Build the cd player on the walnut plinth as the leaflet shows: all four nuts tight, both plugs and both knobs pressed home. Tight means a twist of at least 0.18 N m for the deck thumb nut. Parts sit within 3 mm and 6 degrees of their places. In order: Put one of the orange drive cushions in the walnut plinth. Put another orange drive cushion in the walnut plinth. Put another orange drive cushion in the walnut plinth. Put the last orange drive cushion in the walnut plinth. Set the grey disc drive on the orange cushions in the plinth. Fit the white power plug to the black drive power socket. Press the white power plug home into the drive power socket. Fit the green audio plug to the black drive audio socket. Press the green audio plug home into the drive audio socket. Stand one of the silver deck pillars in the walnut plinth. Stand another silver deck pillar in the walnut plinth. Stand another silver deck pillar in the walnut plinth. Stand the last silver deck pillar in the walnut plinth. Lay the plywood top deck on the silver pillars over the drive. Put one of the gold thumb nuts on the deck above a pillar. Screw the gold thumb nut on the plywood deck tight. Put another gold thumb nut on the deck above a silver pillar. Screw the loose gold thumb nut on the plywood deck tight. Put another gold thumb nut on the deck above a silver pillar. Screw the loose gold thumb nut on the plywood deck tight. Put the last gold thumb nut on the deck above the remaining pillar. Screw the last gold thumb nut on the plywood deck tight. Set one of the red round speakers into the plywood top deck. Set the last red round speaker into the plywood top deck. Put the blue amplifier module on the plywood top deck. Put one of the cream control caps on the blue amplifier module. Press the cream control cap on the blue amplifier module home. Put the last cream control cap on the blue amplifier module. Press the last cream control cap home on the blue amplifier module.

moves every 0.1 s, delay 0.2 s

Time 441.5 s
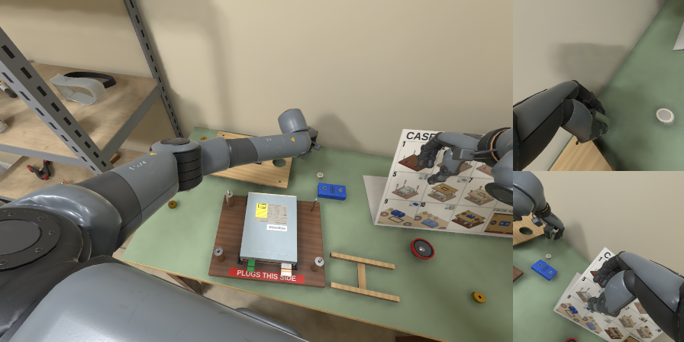C553 R595603330500600499511501599030t517524623i526570624m506570625r487540567e628546222 L543659395500600500440500420012t517468623i525438624m506442624r487460565e461589320

L500472472500502500500t501483494i499509497
L500474459500503499500t502480493i499510496m500511495r500500497
L500477453500505499500t502478492i499512496m500512495
L499478452500507500500t502477492r500500497
L497480452500509500500r500499497e474497498
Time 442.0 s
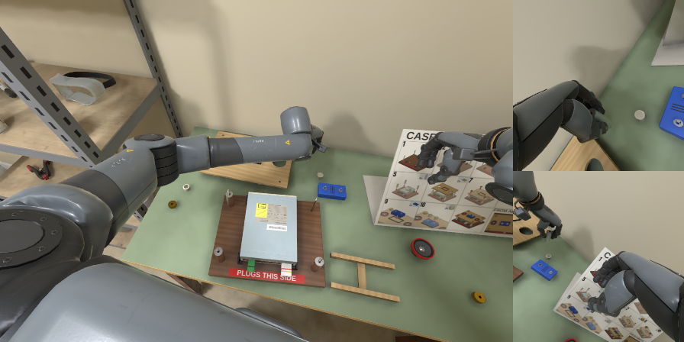C553 R595603330500600499511501599030t517524623i526570624m506570625r487540567e628546222 L543647381501600501437501422011t517468623i525438624m506442624r487460561e449588321

L496480453500510500500m500512494e475495498
L494481452500512499500e476495498
L493481452500513499500i499512496r500499499
L493482452500512500500
L494481453500512500500
